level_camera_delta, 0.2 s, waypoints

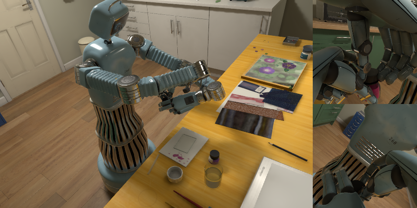R -10 658 897, 1 100 1, -82 0 58, 26, tips 19 70 127, 22 118 128, 6 107 126, -11 108 122, -28 111 106. L -13 696 892, -42 65 63, 87 9 48, 37, tips 19 -64 129, 25 -118 127, 6 -116 128, -9 -65 58, -22 -62 51. Camera 819, -6 61 79, 99 10 0

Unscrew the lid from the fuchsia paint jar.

R498502497499498500506t500496499i500504500m500505500r500506500l500506500 L502498503499503501485t496480495i499522496m500517495r500500500l501501500
